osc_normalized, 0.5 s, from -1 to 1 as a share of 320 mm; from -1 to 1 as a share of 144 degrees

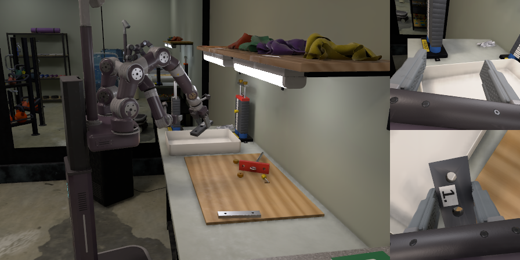R 537 -37 192, 45 23 -86, 43 -90 -1, 50. L 432 168 201, 59 80 -11, 80 -60 -1, 84. Base. Camera -276 -1707 662, 40 88 -26, 91 -41 0

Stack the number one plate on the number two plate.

[0.102, 0.296, -0.041, 0.017, -0.022, 0.086, 0.16, 0.106, -0.298, -0.025, -0.001, 0.001, -0.069, -0.78, 0.000, 0.000, 0.000]
